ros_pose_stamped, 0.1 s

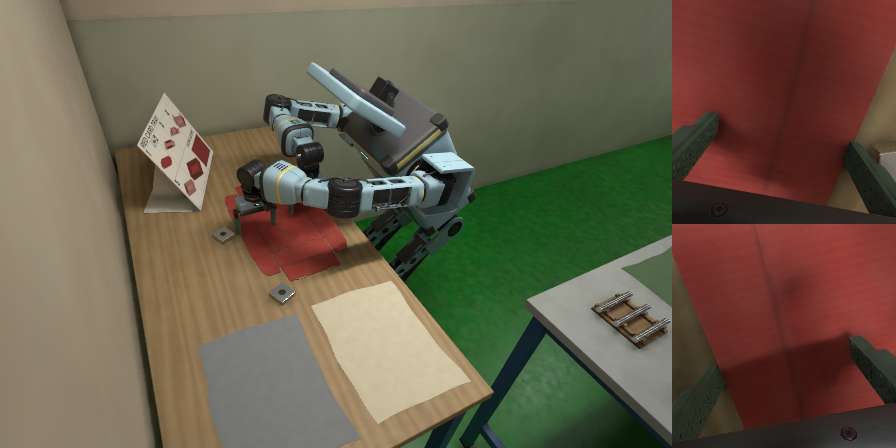R 416 -7 839, 3 0 -100, 100 3 3, 110. L 605 3 815, 0 0 -100, 100 3 0, 110. Base. Camera 878 1029 1688, -38 -68 -63, -89 45 6
right_pose: {position: {x: 0.4159, y: -0.0072, z: 0.8389}, orientation: {x: 0.696, y: 0.718, z: 0.012, w: 0.013}}
right_gripper: {position: 0.1100}
left_pose: {position: {x: 0.6053, y: 0.0033, z: 0.8148}, orientation: {x: -0.695, y: -0.719, z: -0.001, w: 0.001}}
left_gripper: {position: 0.1096}
base: {forward: 0.0000, left: 0.0000, turn_left: 0.000}

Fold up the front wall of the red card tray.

right_pose: {position: {x: 0.4258, y: -0.0073, z: 0.8445}, orientation: {x: 0.697, y: 0.716, z: 0.019, w: 0.019}}
left_pose: {position: {x: 0.6032, y: 0.0032, z: 0.8020}, orientation: {x: -0.698, y: -0.716, z: 0.000, w: 0.006}}
base: {forward: 0.0000, left: 0.0001, turn_left: 0.000}
